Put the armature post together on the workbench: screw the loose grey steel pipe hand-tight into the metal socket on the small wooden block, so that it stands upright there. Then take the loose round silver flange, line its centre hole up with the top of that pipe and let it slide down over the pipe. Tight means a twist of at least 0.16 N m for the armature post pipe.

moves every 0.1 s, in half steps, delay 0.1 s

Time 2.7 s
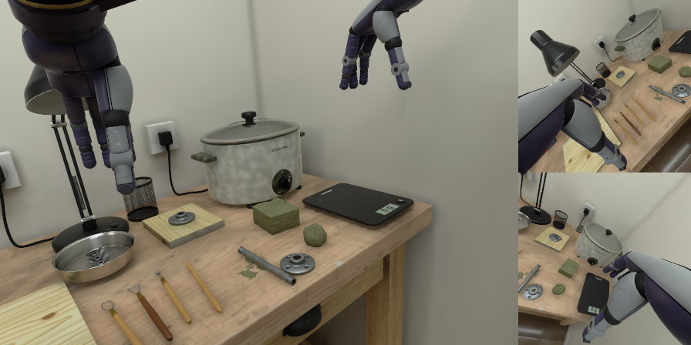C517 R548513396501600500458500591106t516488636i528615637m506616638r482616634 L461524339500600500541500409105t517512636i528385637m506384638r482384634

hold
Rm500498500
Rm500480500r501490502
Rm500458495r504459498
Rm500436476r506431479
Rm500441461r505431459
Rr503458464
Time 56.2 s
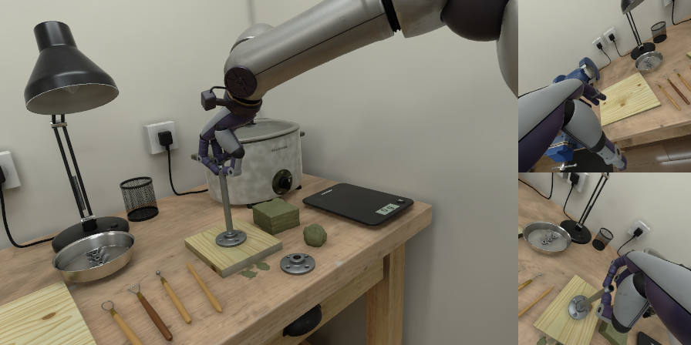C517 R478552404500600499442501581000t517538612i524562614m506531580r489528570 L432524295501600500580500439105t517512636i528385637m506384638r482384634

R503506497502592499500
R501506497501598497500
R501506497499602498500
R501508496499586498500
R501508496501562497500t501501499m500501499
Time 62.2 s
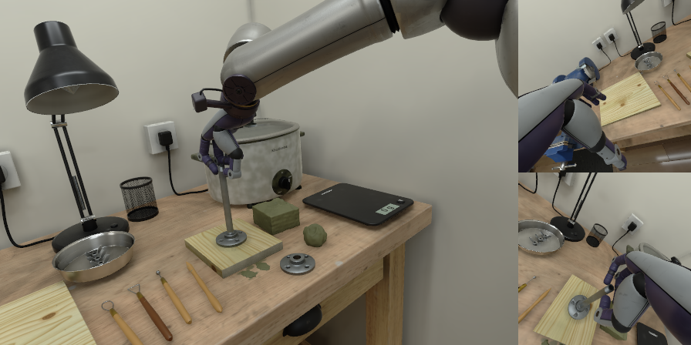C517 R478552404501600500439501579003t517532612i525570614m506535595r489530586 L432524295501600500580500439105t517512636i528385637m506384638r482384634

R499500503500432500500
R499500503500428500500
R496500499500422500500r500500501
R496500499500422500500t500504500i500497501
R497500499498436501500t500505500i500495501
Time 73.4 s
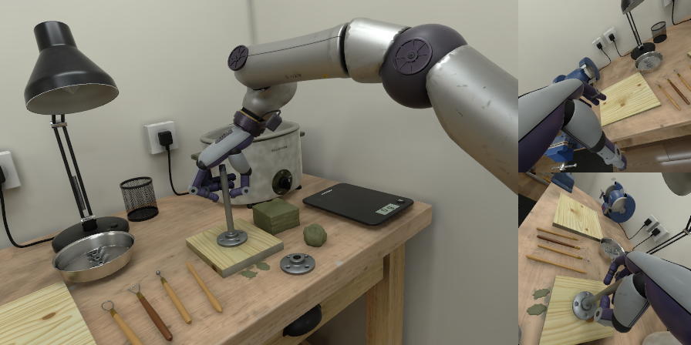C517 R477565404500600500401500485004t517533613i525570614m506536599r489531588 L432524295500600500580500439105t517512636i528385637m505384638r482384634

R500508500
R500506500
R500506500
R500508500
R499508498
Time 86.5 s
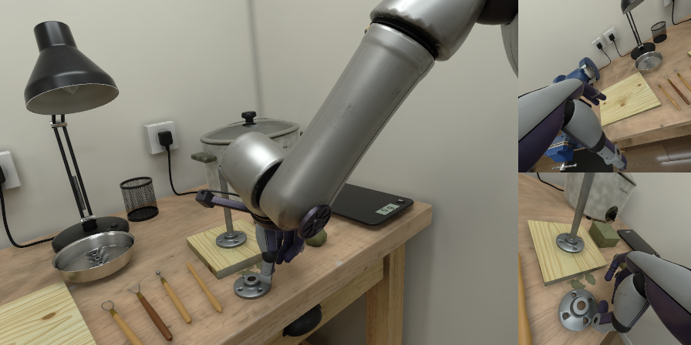C517 R499586376490599502538501593017t517524615i526579614m506537599r489531588 L432524295500600500580500439105t517512636i528385637m506384638r482384634

R500508500
hold
hold
hold
R500494500
R499488498
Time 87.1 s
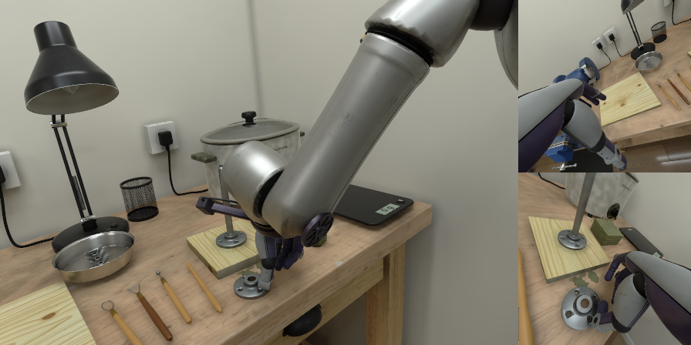C517 R498588375490599502537502593017t517524615i526579614m506537599r489531588 L432524295500600500580500439105t517512636i528385637m506384638r482384634

R492484494500502500500
R482482489
R470488481
R464496474
R469508479
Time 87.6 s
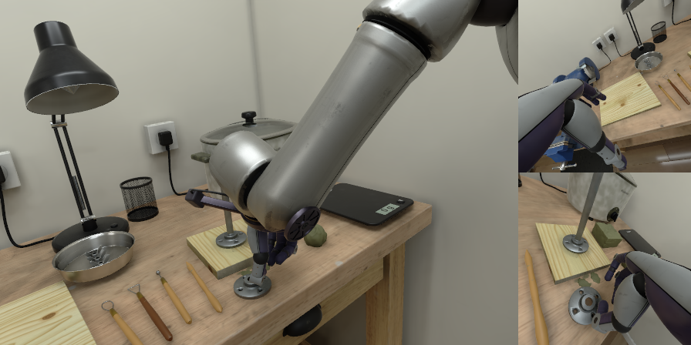C517 R495585373490599502538502592017t517524615i526579614m506537599r489531588 L432524295500600500580500439105t517512636i528385637m505384638r482384634

R481516488
R490518495
R497512499
R502508499
hold
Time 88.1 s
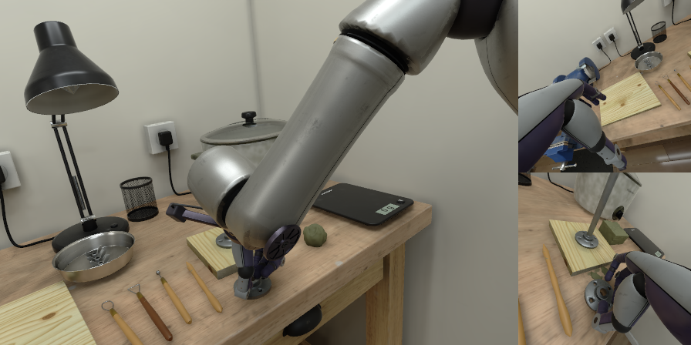C517 R490588370490599502538502592017t517524615i526579614m505537599r489531588 L432524295500600500580500439105t517512636i528385637m505384638r482384634

R500500500
hold
hold
R500504500
R500508500
R500510500
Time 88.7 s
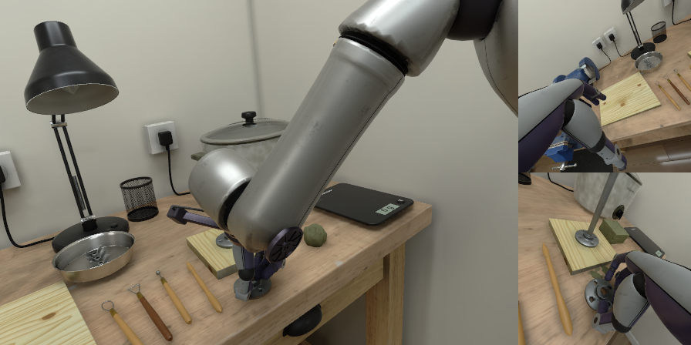C517 R490589370490599502538502592017t517524615i526579614m506537599r489531588 L432524295500600500580500439105t517512636i528385637m505384638r482384634

R500508500
R500508500
R500500500
hold
hold
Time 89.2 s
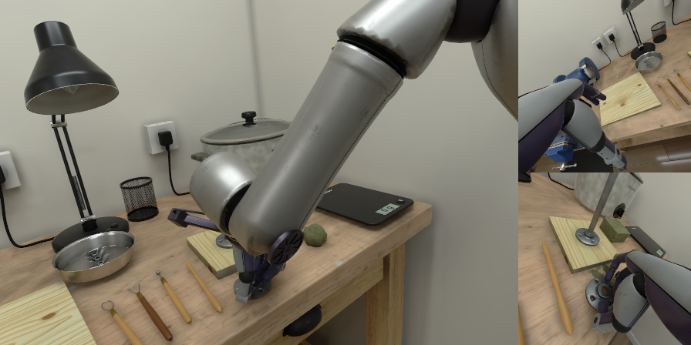C517 R490590369490599502538502592017t517524615i526579614m505537599r489531588 L432524295500600500580500439105t517512636i528385637m506384638r482384634

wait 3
Rt500504498i500495500
hold
Rt500504498i500495500
Rt500504499i500495500
Rt500505500i500495500
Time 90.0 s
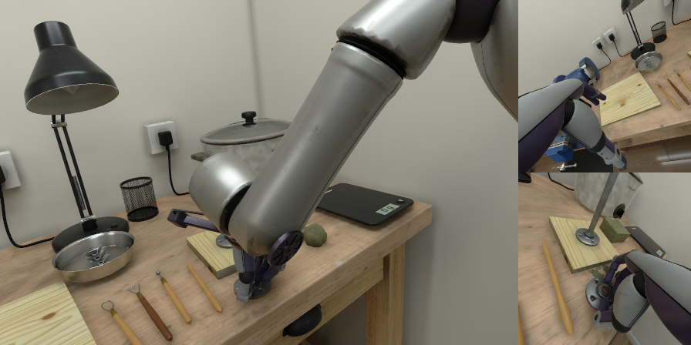C517 R490590370490599502538502592010t517528613i525573614m506537599r489531588 L432524295500600500580500439105t517512636i528385637m506384638r482384634

Ri500495500
Rt500499500i500499500
Rt500500499i500498498m500499499r500500499
Rt501503498i500496497m500498495r500499495
R500502500t501505498
Rm500498495r500499495
Rt500505499i499495498m500498495r500499495
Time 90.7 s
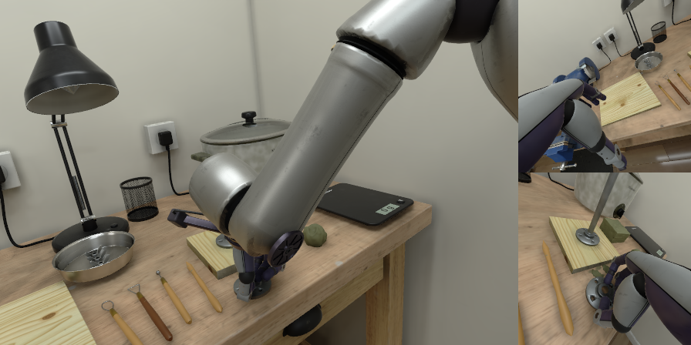C517 R490590369490599502538502592006t517530613i525570614m505535595r489530584 L432524295500600500580500439105t517512636i528385637m505384638r482384634

R501502502m500498495r500499495
Rm500498495r500499495
R500502500m500499495r500499495
Rm500499495r500499495
Rm500499495r500500495
